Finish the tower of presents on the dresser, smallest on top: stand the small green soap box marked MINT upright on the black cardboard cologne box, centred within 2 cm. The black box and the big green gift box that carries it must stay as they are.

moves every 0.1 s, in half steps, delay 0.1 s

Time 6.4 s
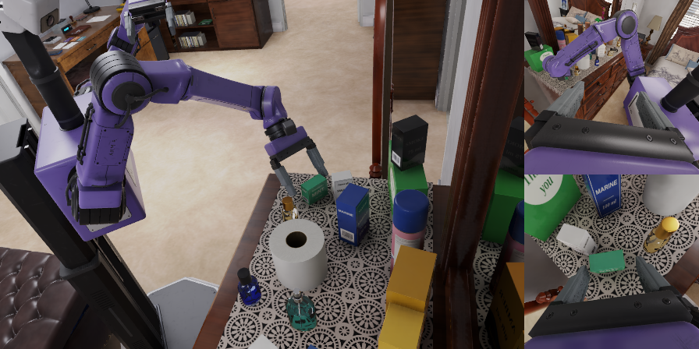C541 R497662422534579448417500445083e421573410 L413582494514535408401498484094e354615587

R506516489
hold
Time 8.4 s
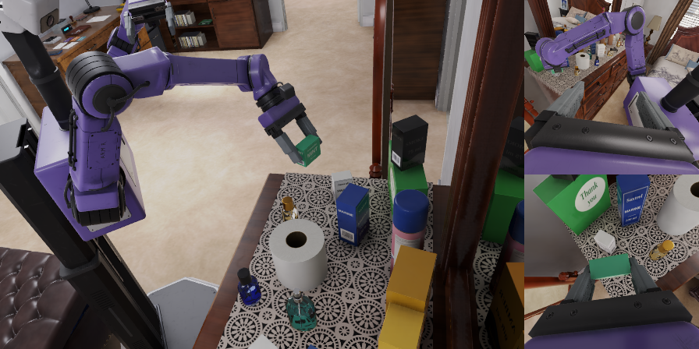C541 R500640430545579458432500427061e414569402 L413582495514535407401498484094e354615587

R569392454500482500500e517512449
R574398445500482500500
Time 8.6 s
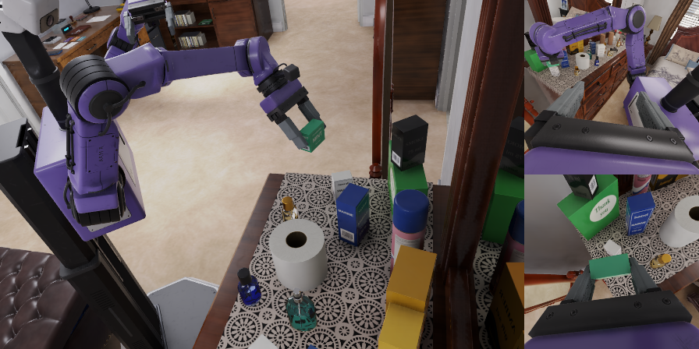C541 R504630429548579461437500422061e414569398 L412582494514535407401498484094e354615587

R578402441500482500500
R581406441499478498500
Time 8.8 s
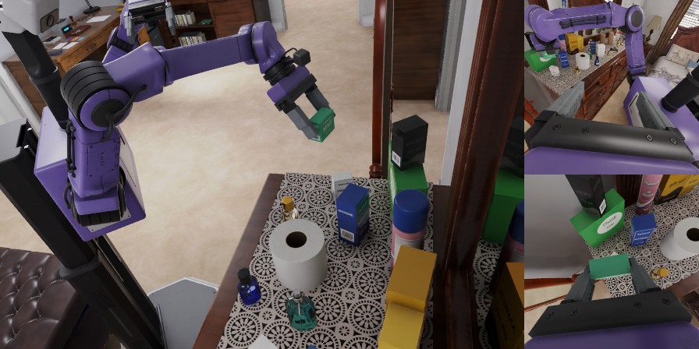C541 R510622424549579464441500419061e416570394 L413582494514535407401498484094e354614587

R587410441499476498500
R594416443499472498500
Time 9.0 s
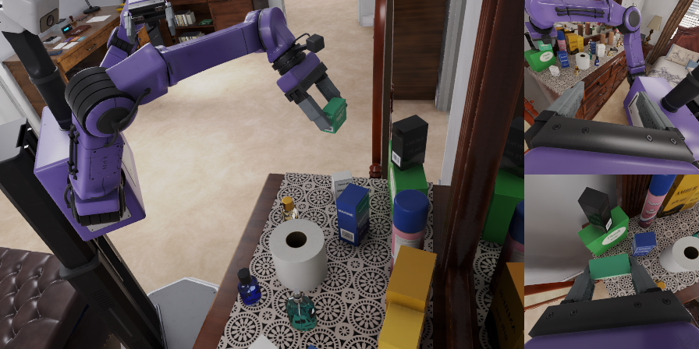C541 R518612419552579467447500415061e420573391 L413582494514535407401498484094e354614587

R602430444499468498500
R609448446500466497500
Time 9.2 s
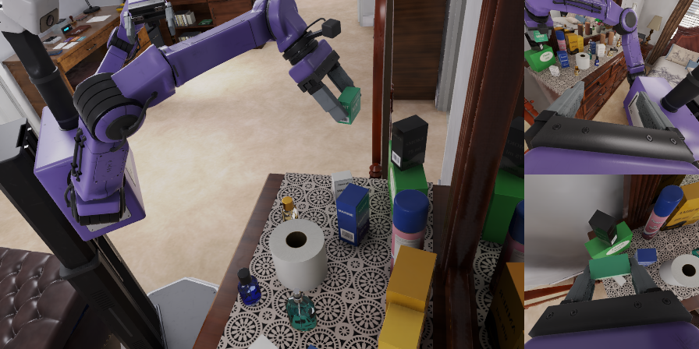C541 R525606414554579471454500411061e424576390 L413582494514535408401498484094e354614587

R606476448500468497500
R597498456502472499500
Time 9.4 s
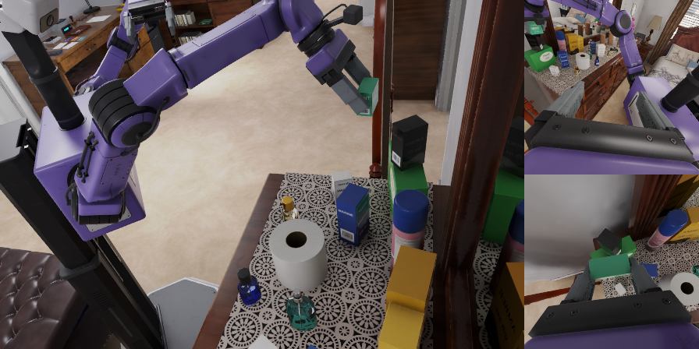C541 R532602411556579475460500408061e427579390 L413582494514535408401498484094e354614587

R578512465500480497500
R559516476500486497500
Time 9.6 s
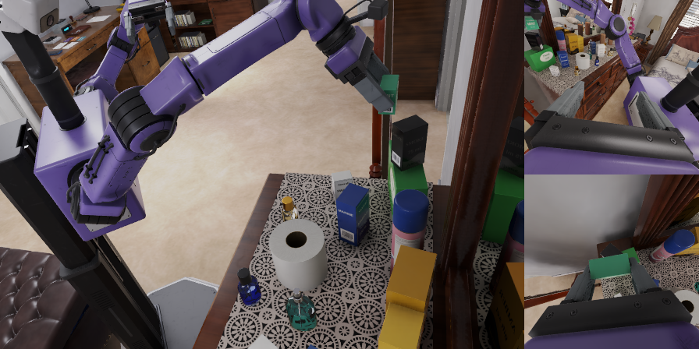C541 R540601407557579480468500405061e433583392 L413582494514535408401498484094e354614587

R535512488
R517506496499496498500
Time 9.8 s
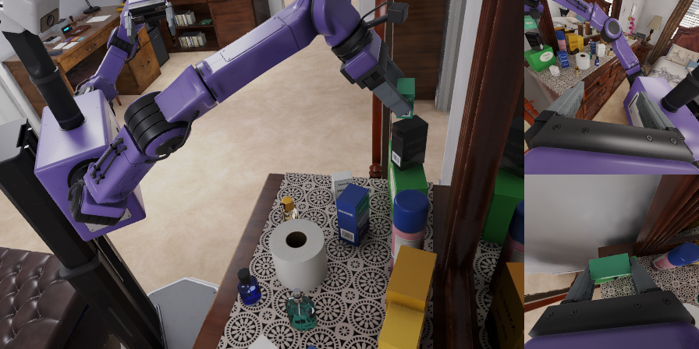C541 R545603404558579483472500404061e437587393 L413582494514535408401498484094e354614587

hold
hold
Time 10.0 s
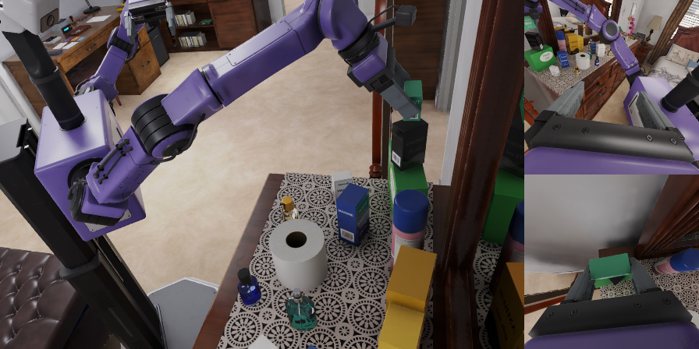C541 R548604403559579484474500404061e438589394 L413582494514535408401498484094e354614587

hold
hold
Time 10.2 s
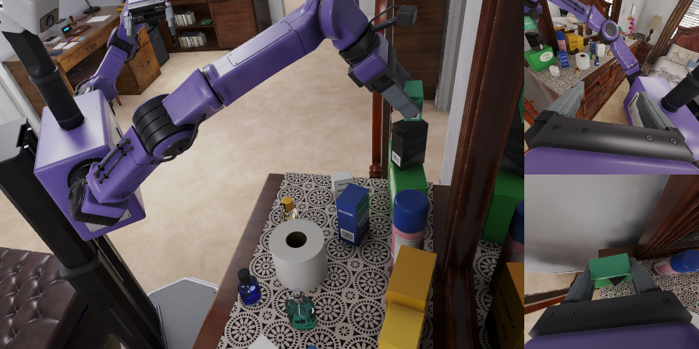C541 R548604403559579484474500403061e438589394 L413582494514535407401498484094e354614587

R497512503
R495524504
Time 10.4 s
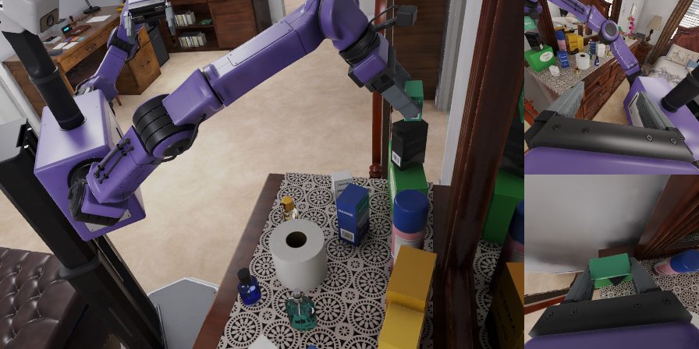C541 R548604403559579484474500403061e438589394 L413582494514535407401498484094e354614587

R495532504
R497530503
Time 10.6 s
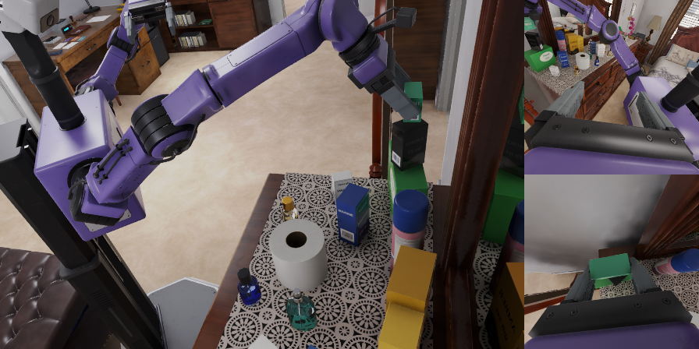C541 R547606404559579484474500403061e437588392 L413582494514535407401498484094e354614587

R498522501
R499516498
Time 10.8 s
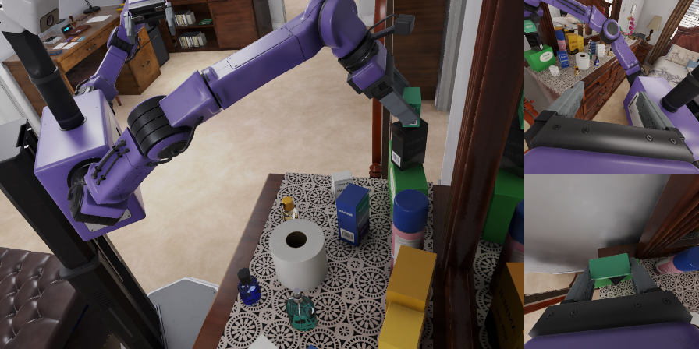C541 R547608404559579484474500403061e437588392 L413582494514535407401498484094e354614587

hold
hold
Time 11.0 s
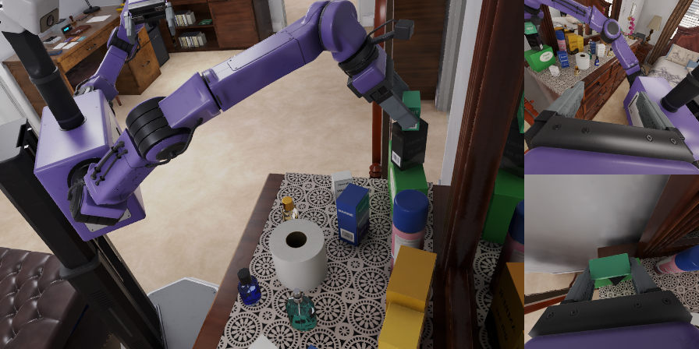C541 R547610404559579484474500403061e436588390 L413582494514535407401498484094e354614587

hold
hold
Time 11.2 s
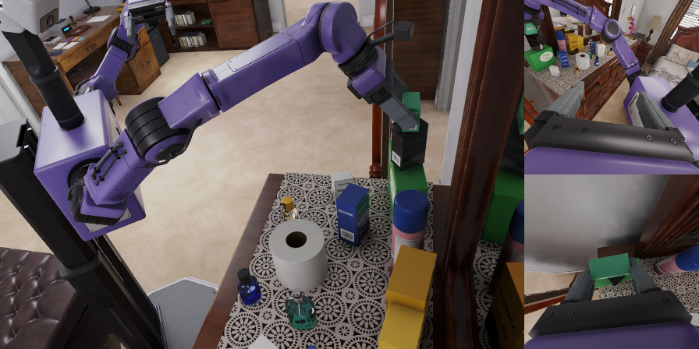C541 R547610404559579484474500403061e436588390 L413582494514535407401498484094e354614587

R500502500500500500522
hold
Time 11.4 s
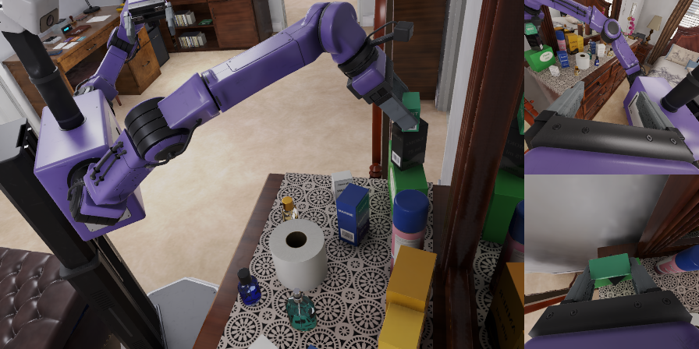C541 R547610404559579484474500403066e436588390 L413582494514535407401498484094e354614587

hold
hold
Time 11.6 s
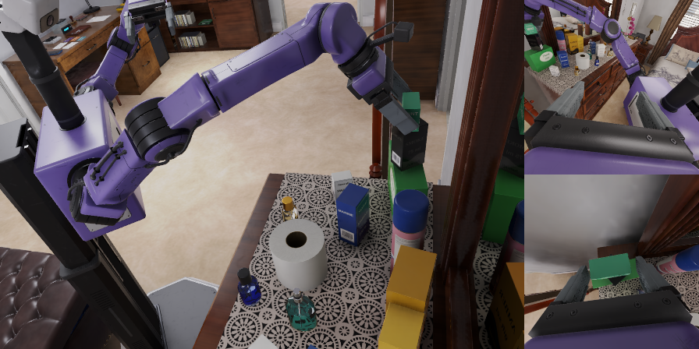C541 R547610404559579484474500403083e436588390 L413582494514535407401498484094e354614587

R498496501
R487480503
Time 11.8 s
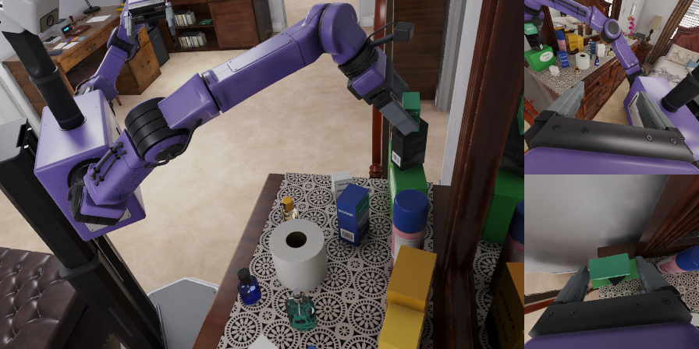C541 R547610404559579484474500403083e436588390 L413582494514535407401498484094e354614587

R472462508500500500511
R451436513
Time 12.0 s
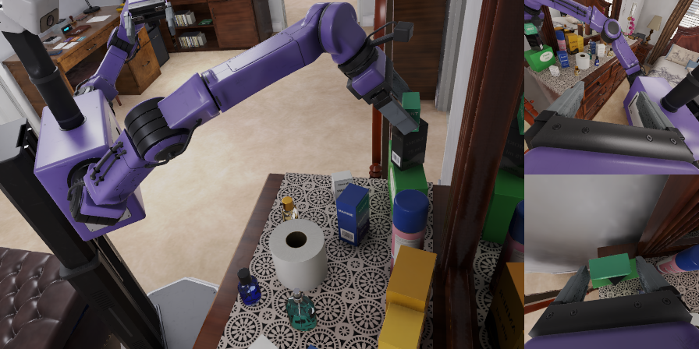C541 R547609404559579484474500403083e436587390 L413582494514535407401498484094e354614587

R436418518
R432412519e461466491
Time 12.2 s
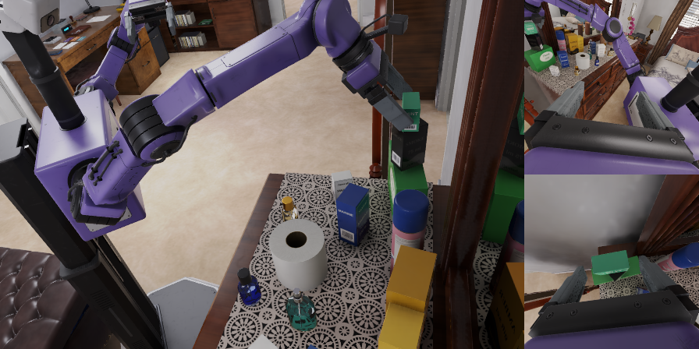C541 R544605405559579484474500403094e434585390 L413582494514535407401498484094e354614587

R438418517
R452438512
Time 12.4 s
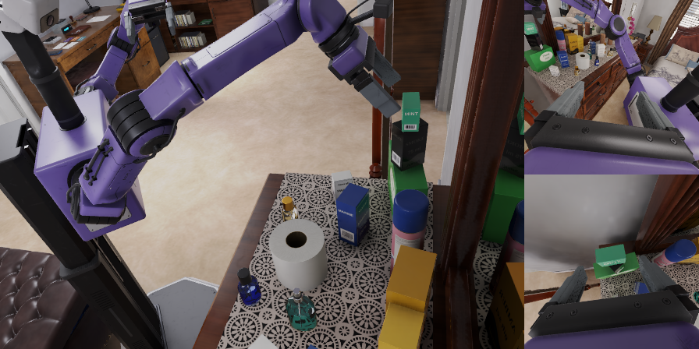C541 R538598406560579484474500403094e430582389 L413582494514535407401498485094e354614587

R468458506
R483478504
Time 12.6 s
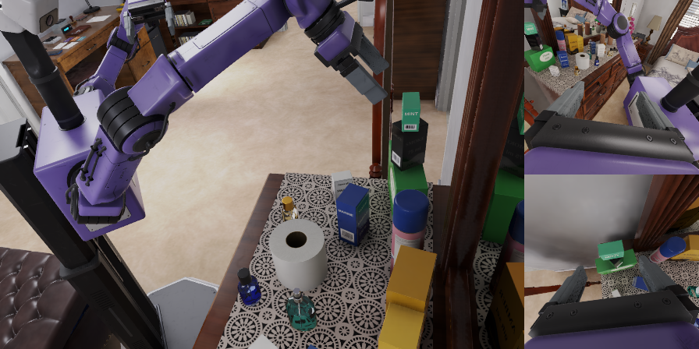C541 R534592408560579484474500403094e428580389 L412582494514535407401498485094e354614587

R493490501
hold
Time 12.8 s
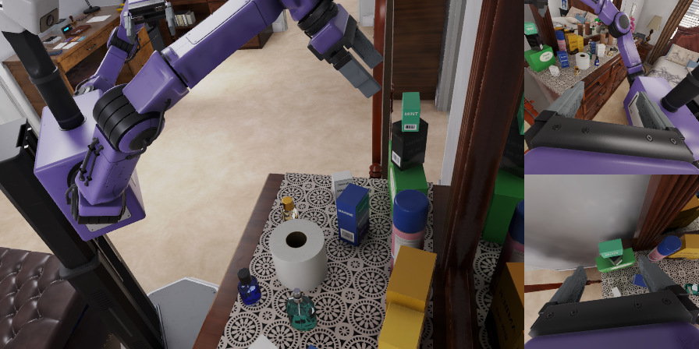C541 R532590408560579484474500403094e427579389 L413582494514535407401498484094e354614587

R500498500
R500500500
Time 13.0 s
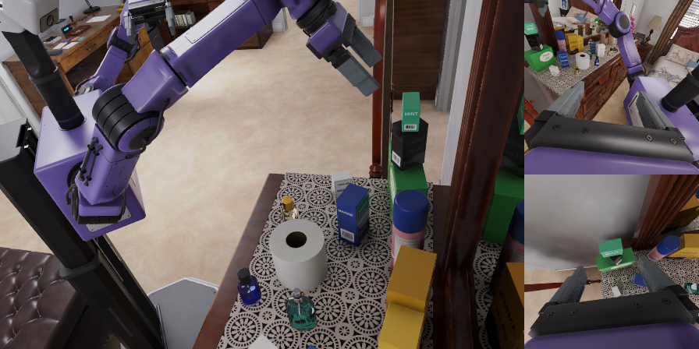C541 R532589408559579484474500403094e427579389 L413582494514535407401498484094e354614587

hold
hold
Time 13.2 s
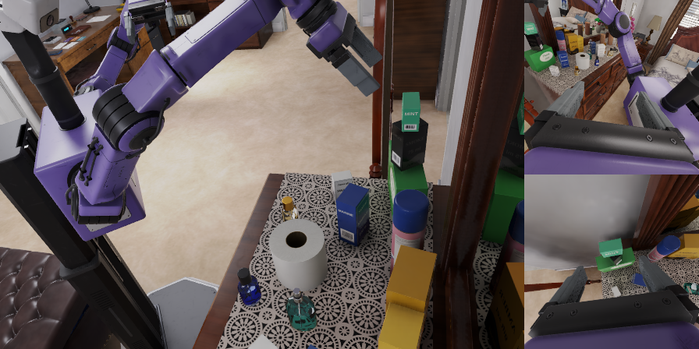C541 R532589408559579484474500403094e427579389 L413582494514535407401498484094e354614587

hold
hold
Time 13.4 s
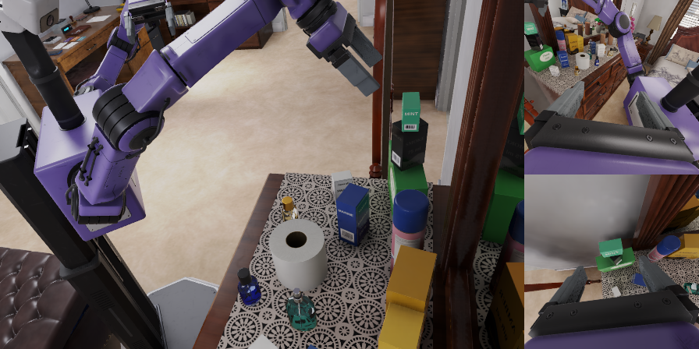C541 R532589408559579484474500403094e427579389 L413582494514535407401498484094e354614587

hold
hold
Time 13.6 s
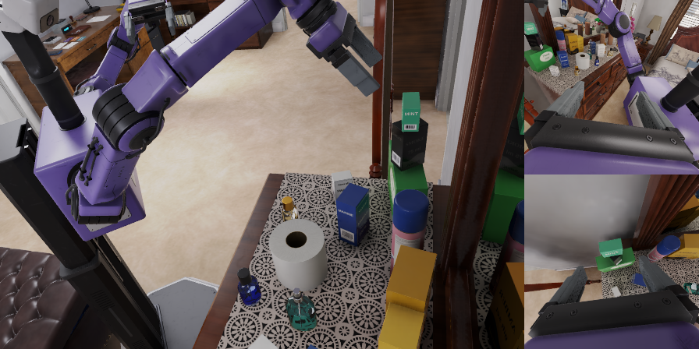C541 R532589408559579484474500403094e427579389 L413582494514535407401498484094e354614587

hold
hold
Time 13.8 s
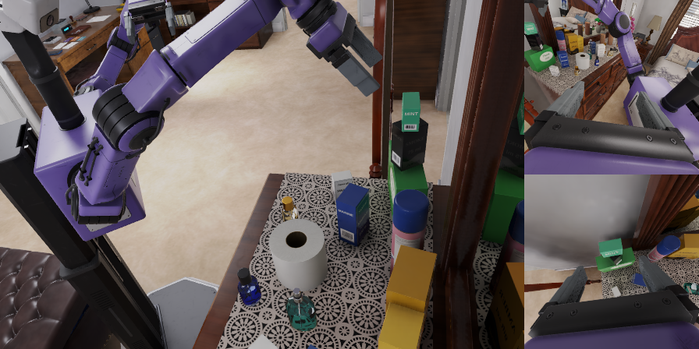C541 R532589408559579484474500403094e427579389 L413582494514535407401498484094e354614587

hold
hold
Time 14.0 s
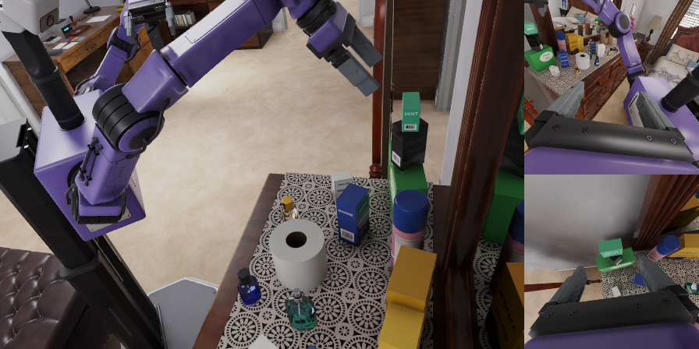C541 R532589408559579484474500403094e427579389 L413582494514535407401498484094e354614587

hold
hold
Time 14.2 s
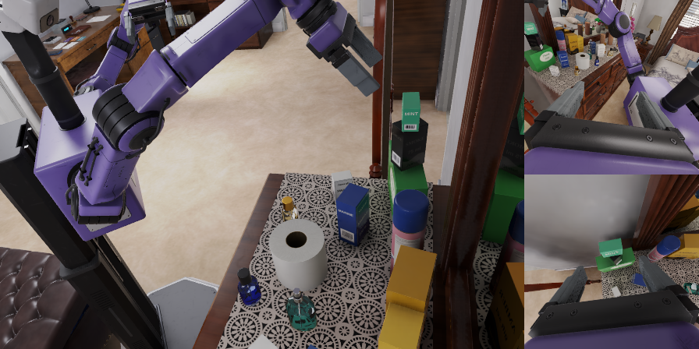C541 R532589408559579484474500403094e427579389 L413582494514535407401498484094e354614587

hold
hold
